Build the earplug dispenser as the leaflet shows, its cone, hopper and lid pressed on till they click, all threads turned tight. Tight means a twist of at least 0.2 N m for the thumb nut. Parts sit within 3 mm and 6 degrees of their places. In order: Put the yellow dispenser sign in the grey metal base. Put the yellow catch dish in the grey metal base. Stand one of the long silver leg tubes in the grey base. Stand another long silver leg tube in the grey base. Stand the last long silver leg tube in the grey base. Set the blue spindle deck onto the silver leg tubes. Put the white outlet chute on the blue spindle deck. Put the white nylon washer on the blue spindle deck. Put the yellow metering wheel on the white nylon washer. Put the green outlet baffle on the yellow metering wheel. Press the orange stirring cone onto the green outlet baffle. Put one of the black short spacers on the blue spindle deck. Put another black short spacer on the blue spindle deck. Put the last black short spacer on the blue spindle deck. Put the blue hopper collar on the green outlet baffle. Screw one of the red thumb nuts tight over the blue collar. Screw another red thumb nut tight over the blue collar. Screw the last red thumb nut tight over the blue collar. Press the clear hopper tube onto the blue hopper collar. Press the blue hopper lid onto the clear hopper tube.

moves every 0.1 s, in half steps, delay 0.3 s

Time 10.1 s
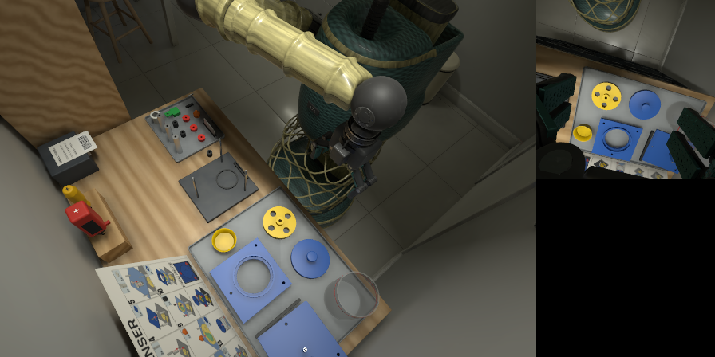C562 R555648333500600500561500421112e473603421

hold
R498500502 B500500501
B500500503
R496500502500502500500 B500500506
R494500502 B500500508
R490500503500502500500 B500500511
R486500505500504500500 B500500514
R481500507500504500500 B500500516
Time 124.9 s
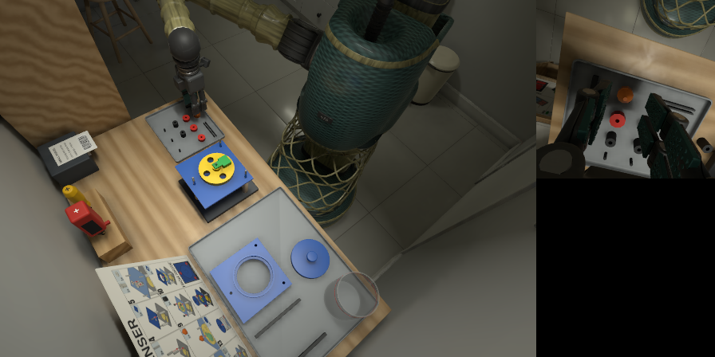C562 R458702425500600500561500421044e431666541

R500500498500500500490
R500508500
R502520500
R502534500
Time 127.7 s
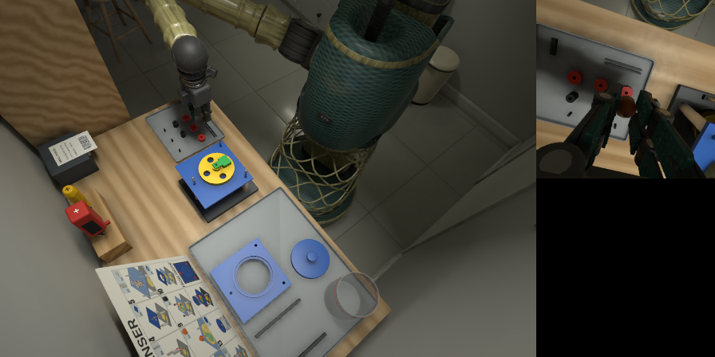C562 R468685396500600501561500421020e422643507

R532464412
R530476412
R530486414
R530496416
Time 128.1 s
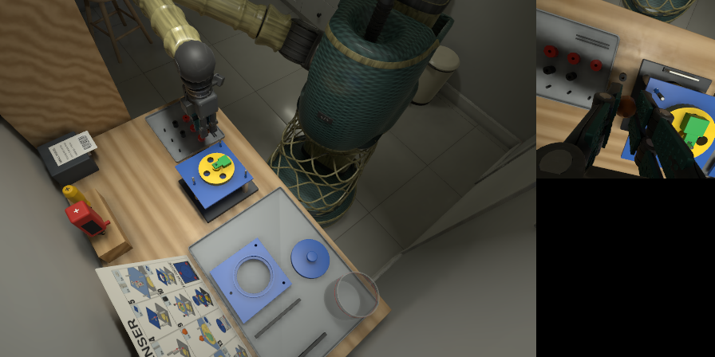C562 R474674377500600501561500421020e423631485

R527502428
R520506443
R510508471
R503510492
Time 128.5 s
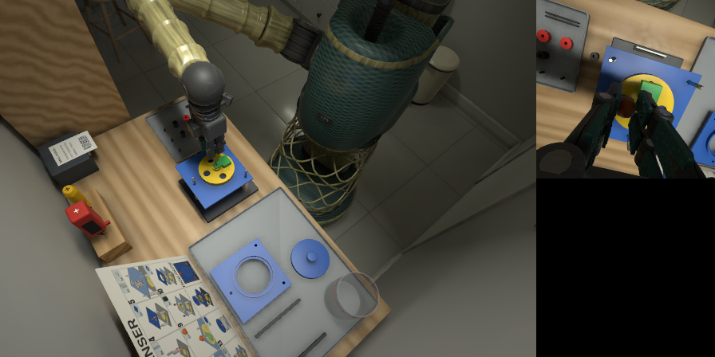C562 R481672359500600501561501421020e427625466

hold
hold
hold
R502504500
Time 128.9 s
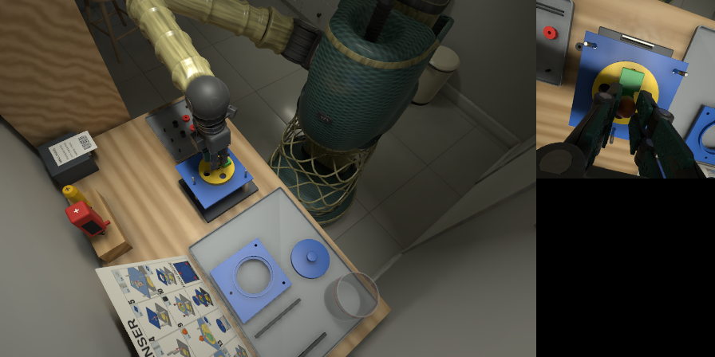C562 R482674355500600500561500421020e427625462

R502508500
R500508498
hold
hold
R502500500
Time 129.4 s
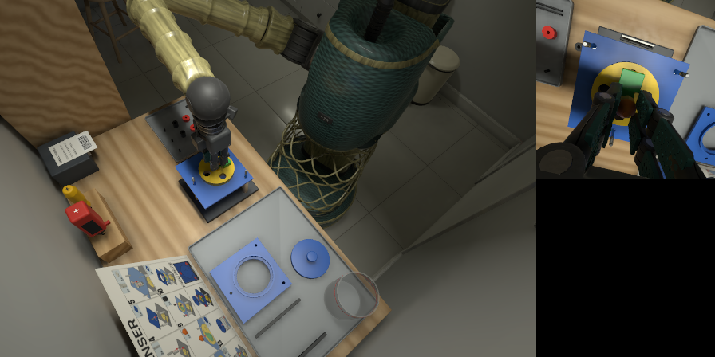C562 R482675355500600500561500421020e427625462

hold
R502502502
hold
R500502500
hold
R500504498
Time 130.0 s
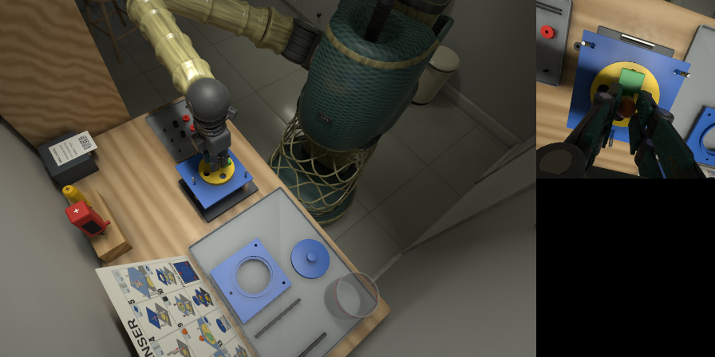C562 R482676355500600500561500421020e427625462

hold
hold
hold
R502504500
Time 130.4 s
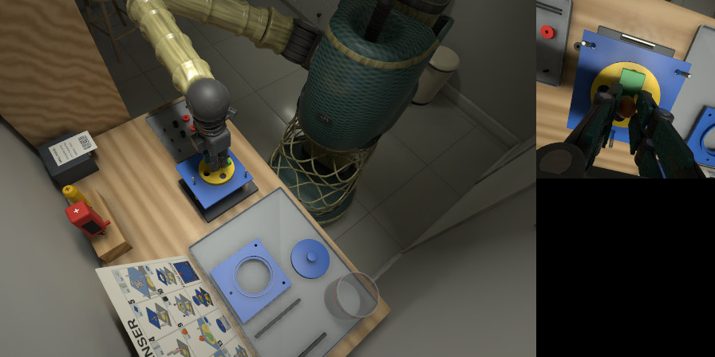C562 R482676355500600500561500421020e427626462

R502508500
R500516500
R500522500
R502522500
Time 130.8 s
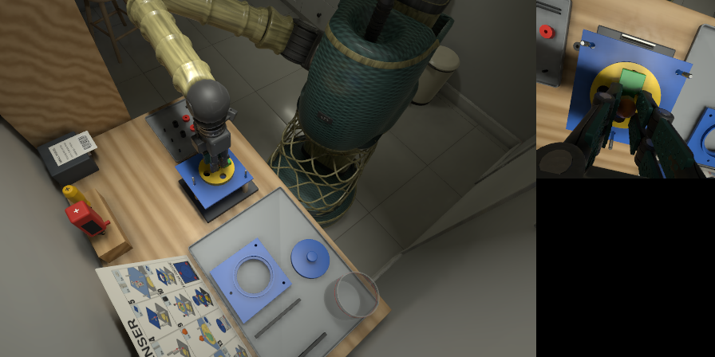C562 R482677355500600500561500421020e427626462

R502524500e492520497
Re494518498
hold
hold
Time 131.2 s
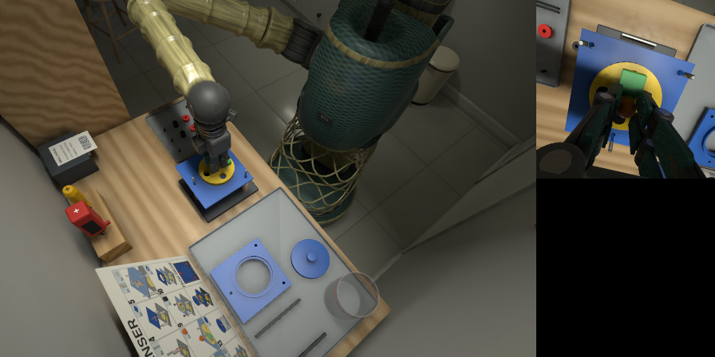C562 R482678355500600500561500421020e426627462

hold
R500516500
R502506500
R502500500
R502496500
hold
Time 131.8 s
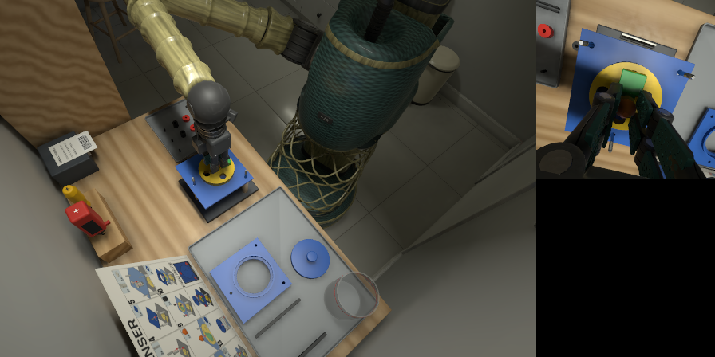C562 R482678355500600500561500421020e426627462

hold
R500496498
hold
hold
R502498500
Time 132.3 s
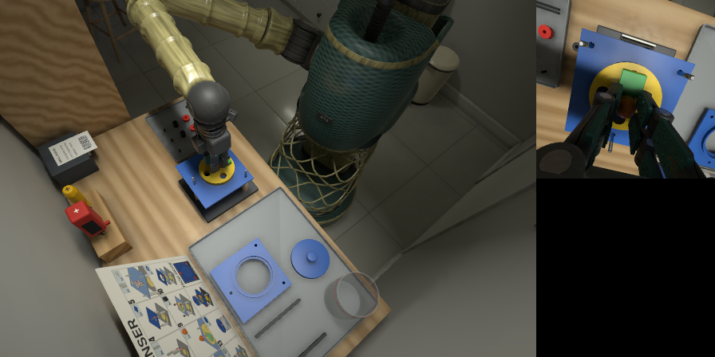C562 R482678355500600500561500421020e426627462

R502500500500500500512
hold
hold
hold
hold
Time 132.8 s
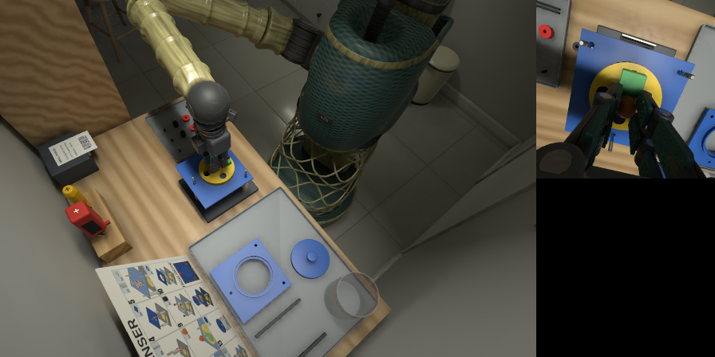C562 R482678355500600500561500421030e426627462

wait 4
R500500502
hold
hold
hold
R502488498
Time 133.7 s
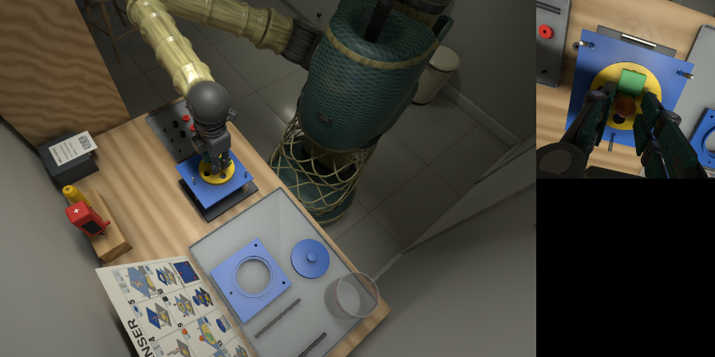C562 R482678355500600500561500421033e426627462

R502476500
R502470500
R500470502500502498500
R495474514502518494500
